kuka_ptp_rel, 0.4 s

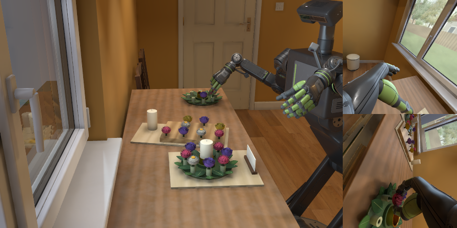R joints -36 39 75 98 89 -84 -99, 222 -635 918, 41 -39 -82, 69 72 0, 33, tips 15 23 124, 24 71 125, 6 72 125, -10 43 56, -22 42 51. L joints 41 65 -2 142 42 -102 118, 440 329 1189, 78 -34 -53, -43 -90 -6, 96, tips 15 12 123, 21 -106 124, 4 -106 125, -13 -107 122, -28 -104 102. Torso joints 412. Base. Camera 1128 1278 1585, -30 -88 -36, -95 32 -1

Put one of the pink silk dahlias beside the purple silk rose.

R: PTP_REL {A1 0.23, A2 -0.26, A3 -0.55, A4 -0.47, A5 -0.22, A6 0.39, A7 -0.67}
R: GRIP(17.5)
